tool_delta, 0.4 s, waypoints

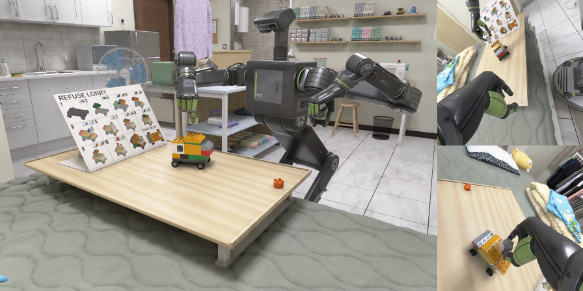R -92 235 1115, 1 100 3, 10 2 -99, 16, tips 15 25 124, 15 65 125, 7 45 62, -10 43 56, -22 42 50. L 349 245 1067, 0 100 1, 99 0 -15, 8, tips 15 -30 124, 15 -63 126, 6 -44 75, -10 -40 66, -22 -39 59. Base. Camera 529, 0 29 96, 100 0 0

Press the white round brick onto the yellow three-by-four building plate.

R453482510500501531485t502522494i503479493m500500500r500500500l500500500 L500500500500500500501t500500500i500499500m500500500r500500500l500500499 B500500500
